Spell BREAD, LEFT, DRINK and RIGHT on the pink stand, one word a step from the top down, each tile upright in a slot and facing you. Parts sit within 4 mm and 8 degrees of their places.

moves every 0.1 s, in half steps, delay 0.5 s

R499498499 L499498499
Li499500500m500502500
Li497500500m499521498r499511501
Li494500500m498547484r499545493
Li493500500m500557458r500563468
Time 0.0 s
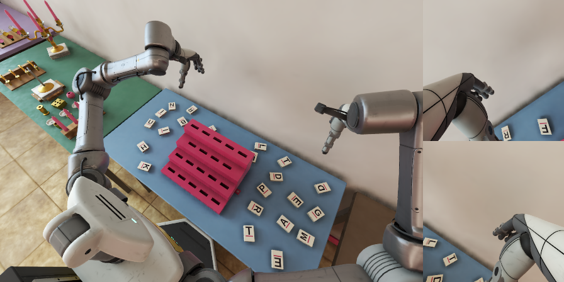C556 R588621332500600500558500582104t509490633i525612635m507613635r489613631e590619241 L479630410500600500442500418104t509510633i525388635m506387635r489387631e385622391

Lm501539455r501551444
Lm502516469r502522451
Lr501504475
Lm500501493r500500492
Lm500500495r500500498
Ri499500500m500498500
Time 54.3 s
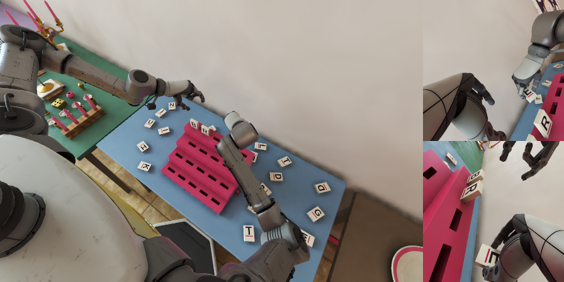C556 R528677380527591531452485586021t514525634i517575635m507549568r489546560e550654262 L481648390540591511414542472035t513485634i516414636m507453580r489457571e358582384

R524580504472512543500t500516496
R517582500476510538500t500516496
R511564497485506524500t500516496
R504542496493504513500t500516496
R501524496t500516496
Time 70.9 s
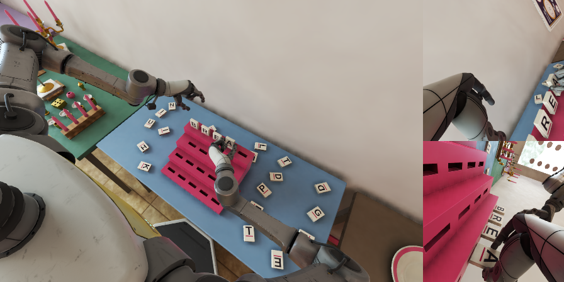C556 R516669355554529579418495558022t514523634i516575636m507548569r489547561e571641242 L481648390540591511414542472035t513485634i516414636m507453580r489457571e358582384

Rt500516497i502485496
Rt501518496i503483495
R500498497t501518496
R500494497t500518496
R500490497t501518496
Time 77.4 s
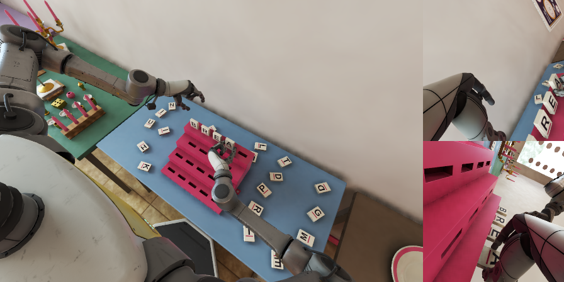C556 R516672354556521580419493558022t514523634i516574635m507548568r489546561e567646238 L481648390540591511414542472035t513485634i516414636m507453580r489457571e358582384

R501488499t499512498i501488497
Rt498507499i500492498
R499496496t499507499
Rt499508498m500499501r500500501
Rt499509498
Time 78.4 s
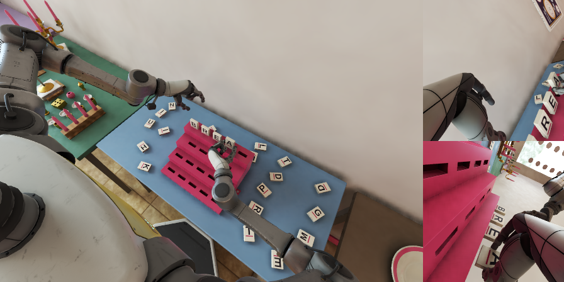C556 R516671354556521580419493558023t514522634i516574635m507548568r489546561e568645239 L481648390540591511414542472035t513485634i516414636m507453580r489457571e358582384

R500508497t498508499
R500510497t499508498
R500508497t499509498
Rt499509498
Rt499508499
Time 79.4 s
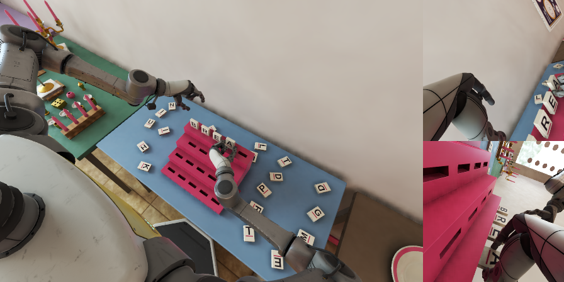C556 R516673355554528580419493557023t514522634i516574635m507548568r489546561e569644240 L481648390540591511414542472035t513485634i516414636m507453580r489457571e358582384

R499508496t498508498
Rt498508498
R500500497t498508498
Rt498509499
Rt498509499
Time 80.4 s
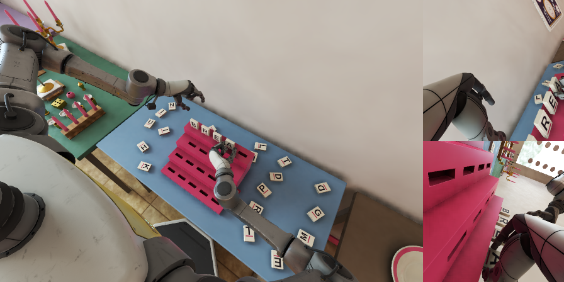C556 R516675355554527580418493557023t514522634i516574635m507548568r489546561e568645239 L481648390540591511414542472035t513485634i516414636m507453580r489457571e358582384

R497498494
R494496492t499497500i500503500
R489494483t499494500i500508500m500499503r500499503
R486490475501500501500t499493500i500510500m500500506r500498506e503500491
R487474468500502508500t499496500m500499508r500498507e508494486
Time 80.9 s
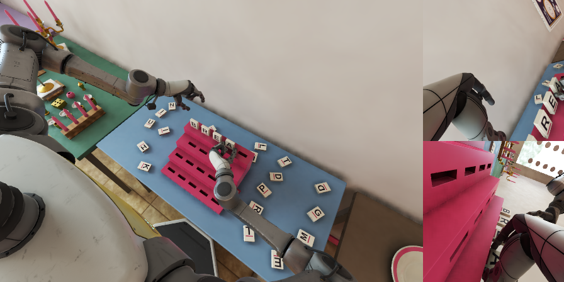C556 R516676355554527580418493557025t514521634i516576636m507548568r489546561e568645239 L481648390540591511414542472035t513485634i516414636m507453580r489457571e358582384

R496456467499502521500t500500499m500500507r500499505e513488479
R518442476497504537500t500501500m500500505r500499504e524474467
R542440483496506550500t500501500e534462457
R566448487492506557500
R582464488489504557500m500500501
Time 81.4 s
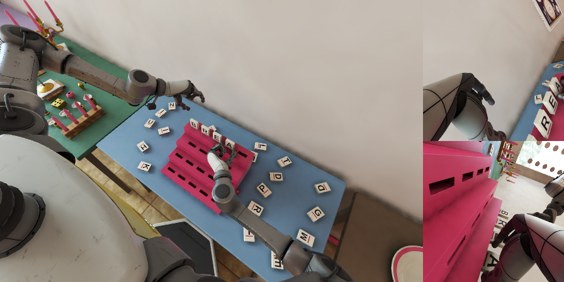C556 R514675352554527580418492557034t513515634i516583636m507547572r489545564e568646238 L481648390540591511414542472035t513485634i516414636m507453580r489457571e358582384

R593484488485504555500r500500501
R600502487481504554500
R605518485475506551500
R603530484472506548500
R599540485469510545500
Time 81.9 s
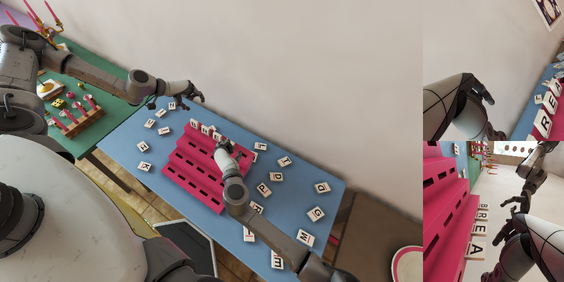C556 R521663346543548576428468561036t513515634i516587636m507547579r489543571e575638228 L481648390540591511414542472035t513485634i516414636m507453580r489457571e358582384

R595548487466514543500
R588556488462516541500
R581562490461518540500
R572564490461522537500
R562566491461524534500
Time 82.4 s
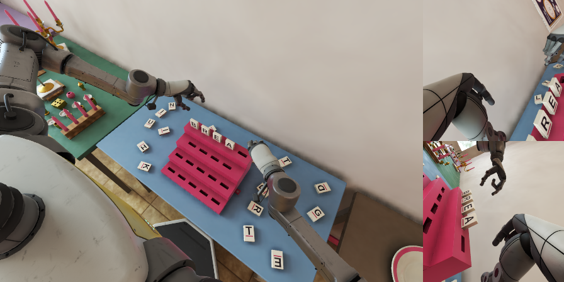C556 R546666343515577562451452573036t513515634i516587636m507547580r489543571e582624214 L481648390540591511414542472035t513485634i516414636m507453580r489457571e358582384

R552570493461526534500
R544574496462526533500
R531574497466526528500
R518572498472522523500
R507556499480514514500
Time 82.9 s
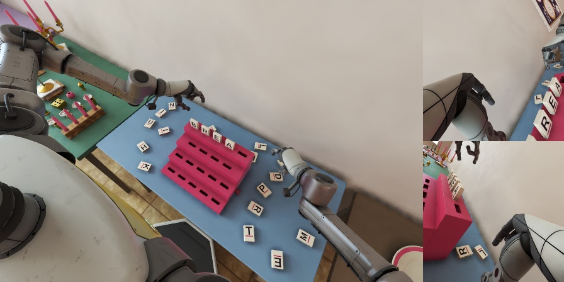C556 R567682339489594532480466592036t513515634i516587636m507547580r489543572e589608221 L482648390540591511414542472035t513485634i516414636m507453580r489457571e358582384

R501536499490506507500
R497516497497502500500
hold
R497500497
R499500499500500500500
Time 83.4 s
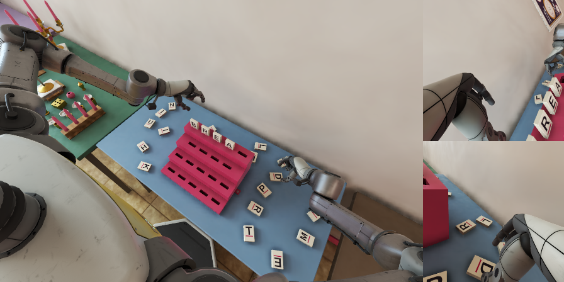C556 R577702337465593507507495600036t513515634i516587636m507547580r489543572e591602240 L482648390540591511414542472035t513485634i516414636m507453580r489457571e358582384

hold
hold
hold
hold
hold
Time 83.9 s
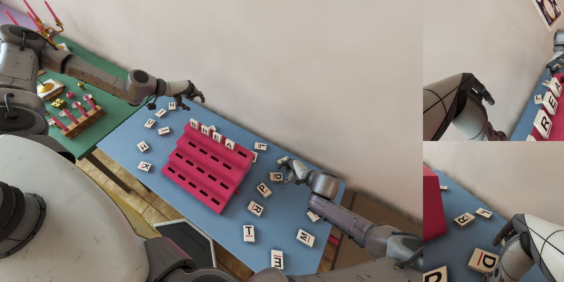C556 R577707337463593504511500599036t513515634i516587636m507547580r489543572e590603244 L482648390540591511414542472035t513485634i516414636m507453580r489457571e358582384

R496498499
hold
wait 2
R497512500t500502500i500496500
R496526501t501505500i500493500
R494526500t501508500i500490500
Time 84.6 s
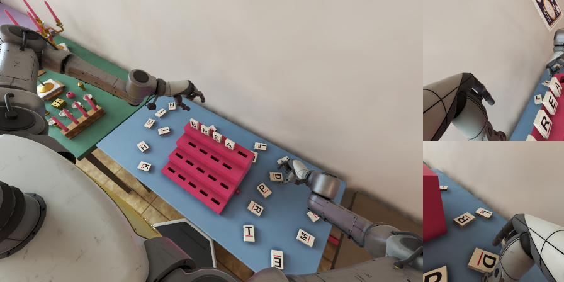C556 R577707337463593504511500599036t513515634i516587636m507547580r489543572e590603244 L482648390540591511414542472035t513485634i516414636m507453580r489457571e358582384

R499514499t501510500i500494500
Rt501509500i500494500
Rt500502499i501494499
Rt500507498i501487497m500500497r500500497
Rt500509498i502486497
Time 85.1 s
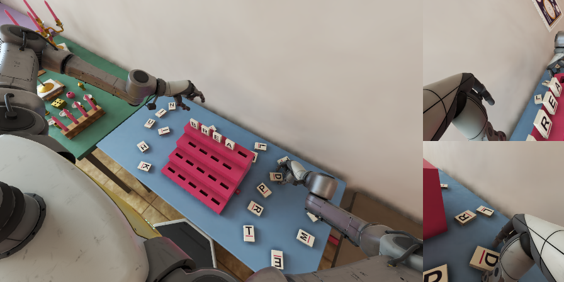C556 R576711337463593504510500599028t514520634i516580636m507547580r489543572e589607245 L482648390540591511414542472035t513485634i516414636m507453580r489457571e358582384

R499494499t500506499i501493499m500500496r500500497
R499486499t500507499m500500497r500500497
R497472497503498497500t500506499m500500497r500500497
R491456497507494493500t500506499m500500497r500500497
R479428496517486480500t500506499m500500497r500501497
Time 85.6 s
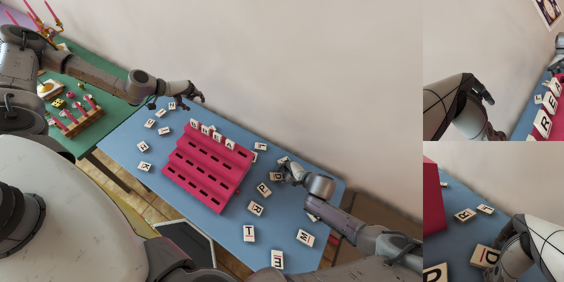C556 R576712337463593504511500599022t514523634i516574635m507547578r489543569e589608245 L482648390540591511414542472035t513485634i516414636m507453580r489457571e358582384

R465402496525478466500
R460394497531474457500t500507498m500500497r500501497
R459398499532474453500t501509498i501491498m500500497
R456408502531474452500t501511498i501489497r500501498e498500453
R455416506531476452500t501512498i501488497m500501498e498500470
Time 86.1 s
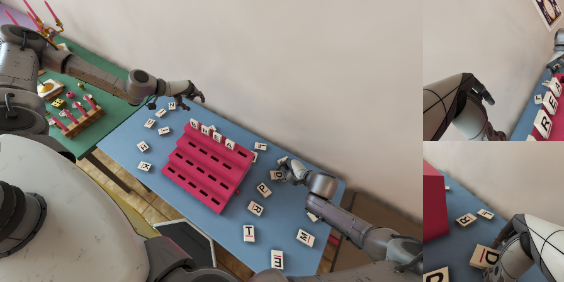C556 R574703337469595508505494600022t514523634i517575636m507547573r489544565e591603239 L482648390540591511414542472035t513485634i516414636m507453580r489457571e358582384

R452426509528476452500t501514497i501486496r500502499e498502484
R446436506527476450500t502516497i502485496e499504496
R441444506525478449500t501516497e499508507
R435454509525478449500t501516497e499514518
R428466510522478449500t501513497i501488497
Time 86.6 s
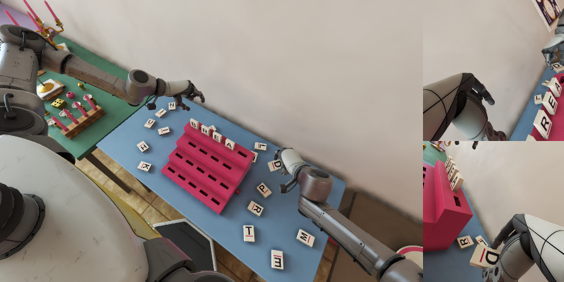C556 R566679338502596529478473594022t514523634i517574635m507547569r489545561e591602225 L481647390540591511414542472035t513485634i516414636m507453580r489457571e358582384

R424478509521476448500t501508499i501493499
R421492506521478448500t501506499i501495499
R418502506520478449500
R425512505517480452500i500494499r500499500
R436518505514482457500e482540550
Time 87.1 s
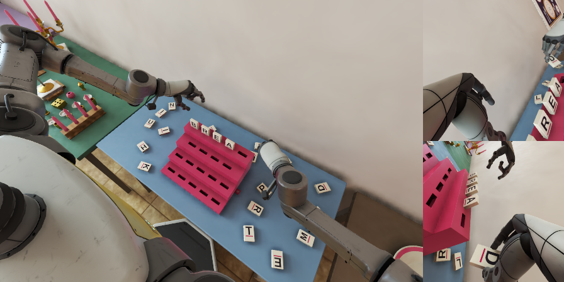C556 R553664342535577553447470579022t514523634i517574635m507548568r489547560e591602224 L482648390540591511414542472035t513485634i516414636m507453580r489457571e358582384

R456522504508486472500e486528537
R477522503504492484500e490518521
R492514500
R499504499
hold
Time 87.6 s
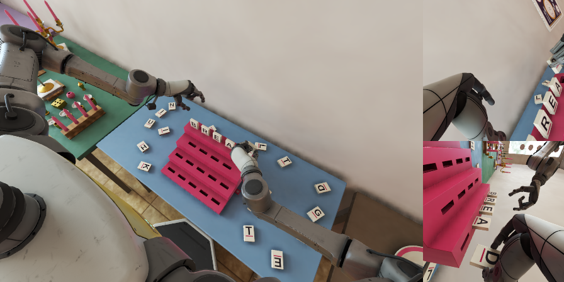C556 R533663344552545573423488562023t514523634i516575635m507548568r489546561e588613236 L481648390540591511414542472035t513485634i516414636m507453580r489457571e358582384

hold
hold
hold
hold
R501500499
hold
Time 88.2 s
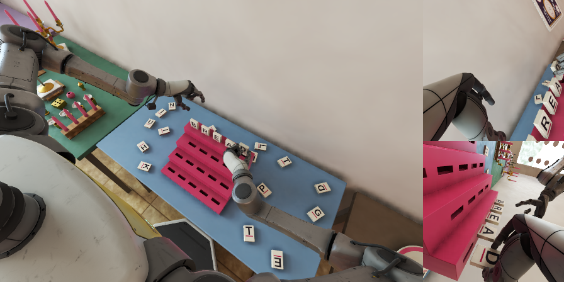C556 R529666346552538577419495558023t514523634i516575636m507548568r489546561e586617241 L481648390540591511414542472035t513485634i516414636m507453580r489457571e358582384

R500498497501500499500
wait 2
R499506499
R500512497501498501500
R500514497
R500514497
R499516499
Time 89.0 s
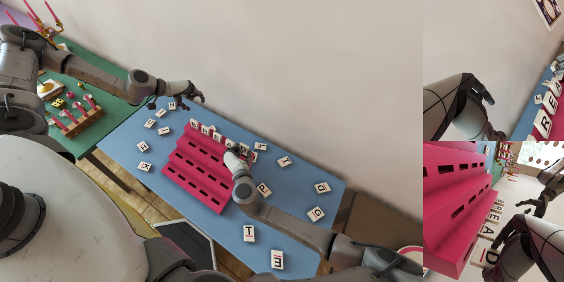C556 R529666346552537577419495558023t514523634i516575636m507548568r489546561e586618241 L481648390540591511414542472035t513485634i516414636m507453580r489457571e358582384

R499518499
hold
hold
hold
R500504497t500503500i500497499 L499486496501500501500
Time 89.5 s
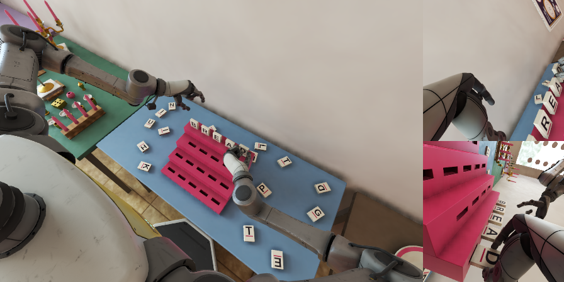C556 R529669346551537577418494557023t514523634i516575636m507548568r489546561e585620240 L481648390540591511414542472035t513485634i516414636m507453580r489457571e358582384

R500510497t500501500i500499500 L497474497504498507500
Rt500499500i500501500 L500464503507498518500
L504462507513498530500
R499498496t500499500i500501500 L507466513517498540500
R496498490t500499500i500501500 L510476518519500547500
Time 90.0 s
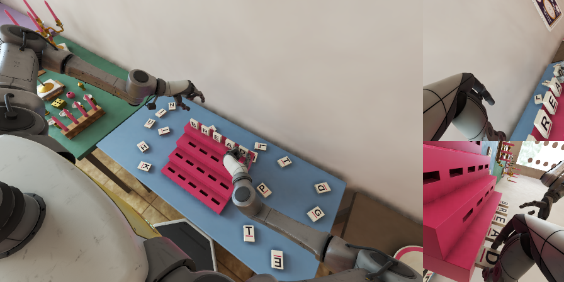C556 R529672346551537577418494557023t514523634i516575635m507548568r489546561e584622239 L481648390540591511414541472035t513485634i516414636m507453580r489457571e358581384

R490494482t499496500i500505500m500500501r500500501e500498500 L514486523517500551500
R484490476t499492500i501510500m500499506r500498505e503496497 L519494527517502554500e629394506
R489478475499500507500t499494500r500497507 L521502532517504556500e641408499
R497466477493500516500t499498500m499500507r500498507 L527510538516506558500e644436496
R513456487489500526500i500501500m499500506r500500505 L533524538509510557500e643470495
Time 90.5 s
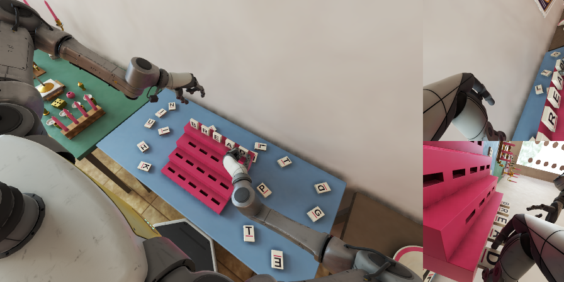C556 R529673345552537577418494557025t514521634i516577636m507548568r489546561e584622239 L481640392522596519407527473035t513485634i516414636m507453580r489457571e366564387

R527452498486504534500m500500505r500500503 L537534537503514554500e641488491
R537456511482506538500r500500502 L543546537497518545500e630512491
R543462520480510537500 L544552535493522535500e606540498
R543472528479514535500m500500501 L540562528490526524500e581558504
R541484535479516535500 L535564524487530516500
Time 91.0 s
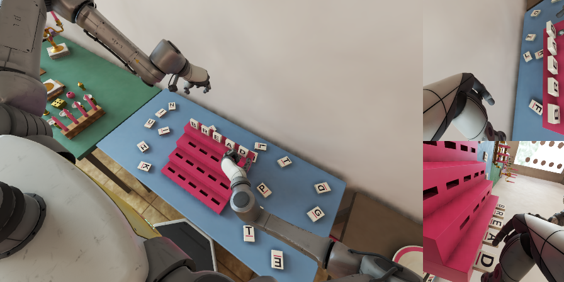C556 R527669340549541577419491557036t513514634i517587636m507547575r489543568e585619237 L484640402478592533404485477035t513485634i516414636m507453580r489457571e397541389

R541494544479518533500 L533564521484532507500
R543506545479522530500 L528562517484532499500
R541516549480524528500 L524564513483534492500
R540526551480526528500 L520564508483536489500
R537534551480526526500e493494558 L516560504484538485500
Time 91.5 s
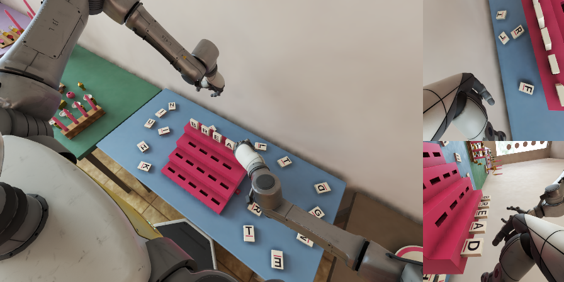C556 R536661343537567564429476566036t513515634i516587636m507547580r489543571e591604234 L493652411451579536414449495035t513485634i516414636m507453580r489457571e426545388

R536542549480528526500e490498561 L510558501484536482500
R534546548482530524500e488506558 L503554497484534479500
R531550545483530523500e483514559 L500550492486534477500
R530554544483532523500 L496548490489532477500
R529556539483532523500 L491546489490530476500
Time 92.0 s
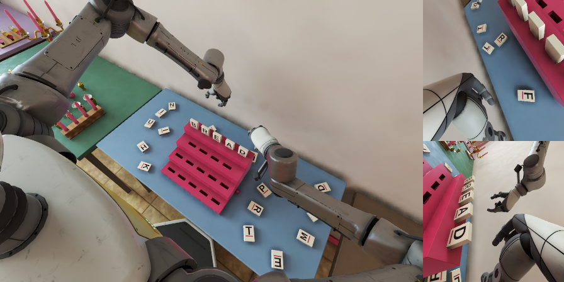C556 R548666356524588541454473585036t513515634i516587636m507547580r489543571e591598246 L503671416465586537418453532035t513485634i516414636m507453580r489457571e431565391

R527560535485534521500 L486546483489530475500
R526562534486534520500 L480546480490530473500
R523566534487534521500 L472548478490530473500
R521568530489534520500 L464548473491530472500
R517568523490530518500 L457550469491526475500e448576485
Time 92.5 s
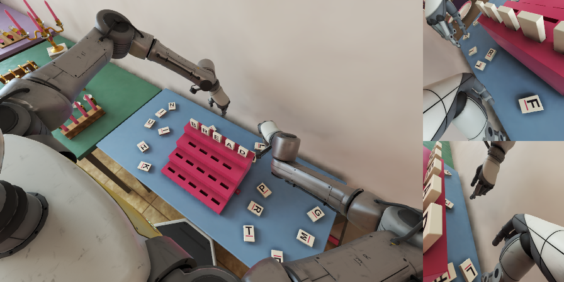C556 R556678367512597522481480596036t513515634i516587636m507547580r489543571e588600257 L505685415490594533424471559035t513485634i516414636m507453580r489457571e424579393

R513564515492524514500 L455550466493520479500
R509548508496516507500e472532528 L466540475497514486500
R504530501e482522516 L479530485499508493500
R500512497 L491514492
R499504496500500500500
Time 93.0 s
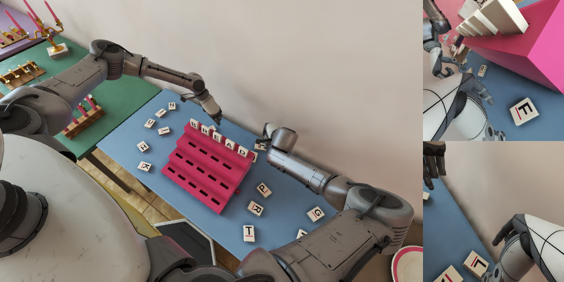C556 R563697377494600507517495598036t513515634i516587636m507547580r489543571e580610271 L499699409523595522441496580035t513485634i516414636m507453580r489457571e405604392

hold
hold
hold
hold
hold
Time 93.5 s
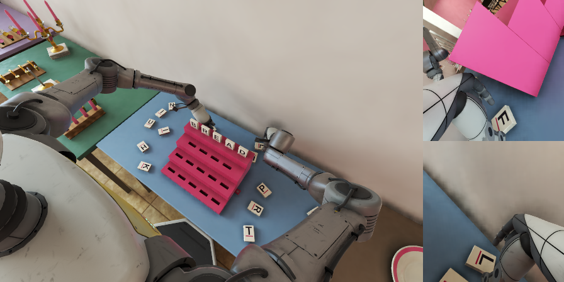C556 R564707379489599504526499596036t513515634i516587636m507547580r489543571e576615274 L494707404533593516448504585035t513485634i516414636m507453580r489457571e400611390

R497498497
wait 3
R497514500501500501500t501502500i500497500
R497528500t501505500i500493500
R497526500t502508500i500490500
R499514499t502510500i500490500
R497506497t502509500i500494500
Rt499499500i500497499
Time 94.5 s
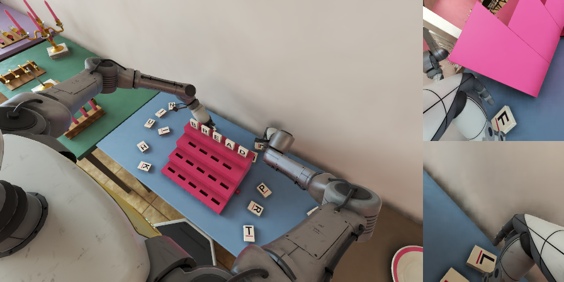C556 R564707379489599504527499596036t513515634i516586636m507547580r489543571e576616274 L494707404533593517448503585035t513485634i516414636m507453580r489457571e400611390

Rt500505499i501490498m500500498r500500498
R500498497t500511497i502484496m500500496r500500497
R500492497t501515497i502484496r500500497
R500484497t501518496i502483496m500500497r500500497
R496472499503498500500t501518496m500500497r500500497
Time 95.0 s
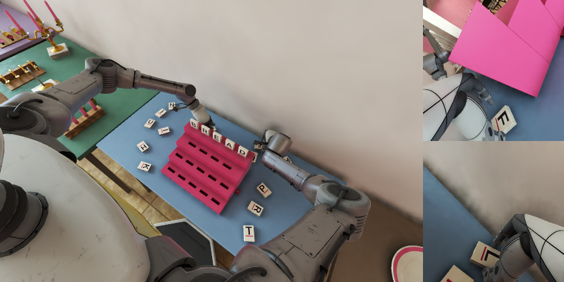C556 R563712379488599505527499596022t514524634i516577636m507547580r489543571e574619275 L494707404533593517448503585035t513485634i516414636m507453580r489457571e400611390

R490458499506494497500t501518496m500500497r500501497
R476430499514486491500t501518496m500500497r500501497
R458402500523478486500t501517496m500500497r500501497e525478469
R441392500530472481500t501517496m500500497r500501497
R431392502532468479500t501517496m500500497
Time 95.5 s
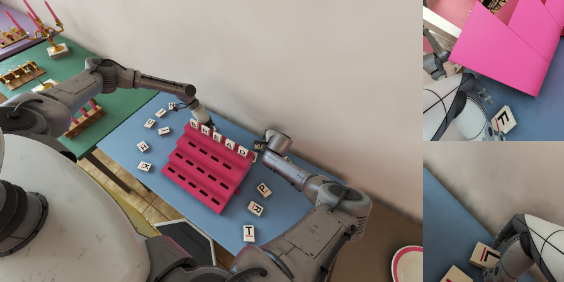C556 R564711379488599505527499596021t514523634i517574635m507547576r489543567e574618275 L494707404533593517448503585035t513485634i516414636m507453580r489457571e400611390

R425400499537468474500t501517496m500500497r500501498
R418406498539468471500t501517496m500501498r500501499
R412412495539470469500t501517496r500501499e493534479
R409418492539472466500t501517496m500501499e489534489
R405426491539476463500t501517496e482538496
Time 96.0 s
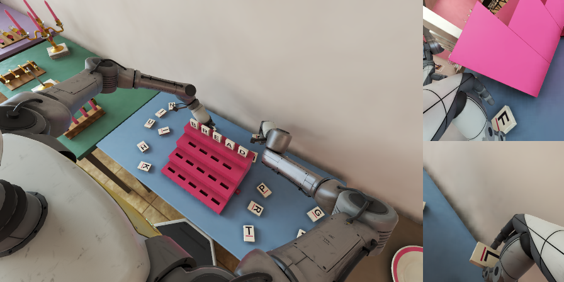C556 R554688380498598522508479597021t514523634i517574636m507548571r489545562e581614265 L494707404533593517448503585035t513485634i516414636m507453580r489457571e400611390

R401434486538480462500t501517496
R398442484537482457500t501517496
R395452478534486455500t501517496
R392462475529488450500t501517496e466524545
R392474472525492449500t501517496e462518555
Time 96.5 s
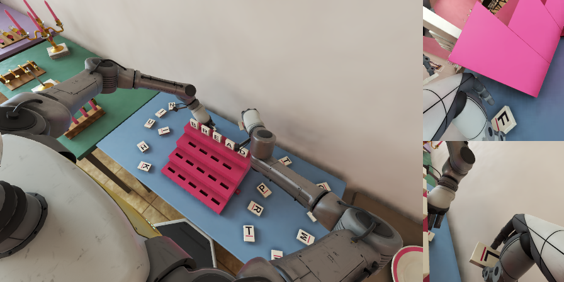C556 R533664381514583555473450582022t514524634i517574636m507549568r489546560e579622259 L494707404533593517448503585035t513485634i516414636m507453580r489457571e400611390

R392488469519494446500t501517496e454520561
R394502465515496445500t501517496e444526563
R397522460511500443500t501517496e435532560
R401542458505502443500t501517496e427538554
R412568458501502448500t501517496e424542540
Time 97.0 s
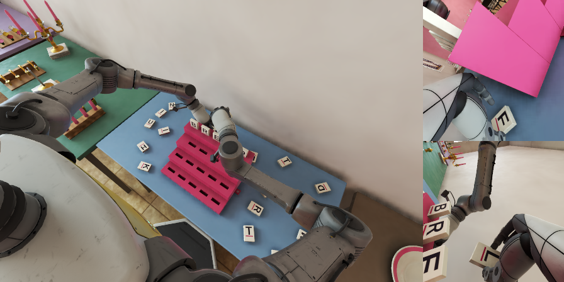C556 R507650376534552578441447561022t514524634i517574636m507549567r489546560e571630268 L494707404533593517448503585035t513485634i516414636m507453580r489457571e400611390

R429588464497502455500t501517496e429546523
R457594478496502470500t501517496e446540506
R483588492494502483500t501517496e465530496
R497566500497500492500t501517496e483516494
R503542503t501517496e494506497
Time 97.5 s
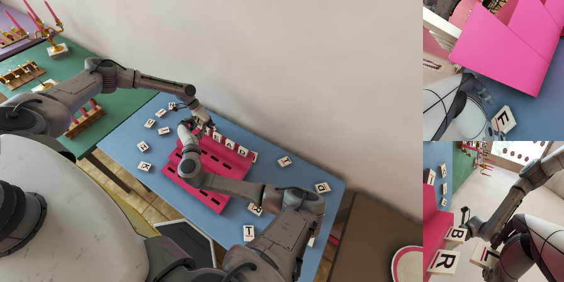C556 R483653368550524583421473555022t514524634i517574636m507549567r489546560e557637280 L493707404533593517448503585035t513485634i516414636m507453580r489457571e400611390

R504518501t501517496
Rt501517496
Rt501517496
R500498497t501517496
R500500497t501517496
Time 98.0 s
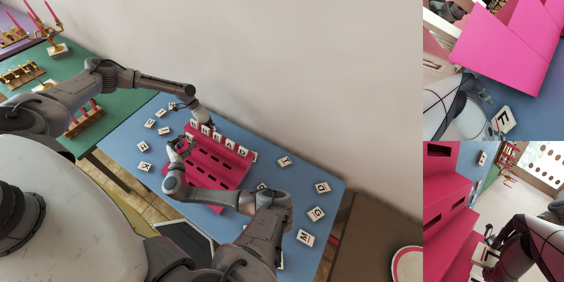C556 R473676364556511582418495557022t514524634i517574636m507549567r489546560e544647282 L493707404533593517448503585035t513485634i516414636m507453580r489457571e401611390

R503506497500500503500t501517496
R503510497501500504500t501517496
R503514497t501517496
R500514497t501517496
R501516499t501517496
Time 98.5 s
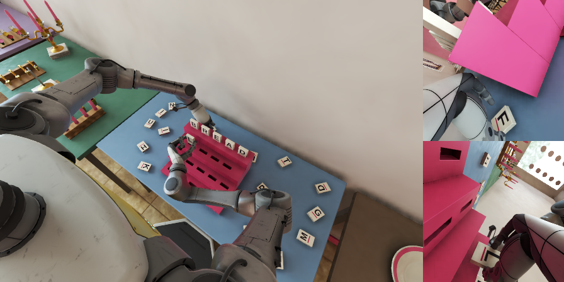C556 R474677365556512582418495557022t514524634i517574636m507549567r489546560e544647282 L493707404533593517448503585035t513485634i516414636m507453580r489457571e401611390

R501516499t501517496
R500510497t501517496
Rt501517496
Rt501517496
Rt501517496
